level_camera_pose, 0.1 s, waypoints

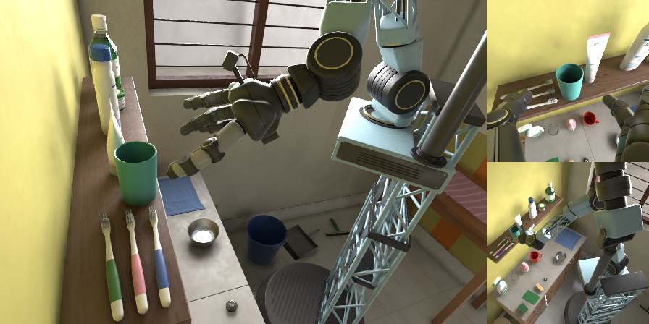R -65 285 443, -82 56 -11, -6 10 99, 129, tips 0 -77 176, 30 125 157, 0 75 178, -30 124 157. Camera 1787, 7 57 82, 99 -13 0
R484571361418556489494510599129t500500500i500500500m500500500r500500500

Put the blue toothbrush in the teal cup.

R481577353428569500519521596103t500511499i500499500m500482500
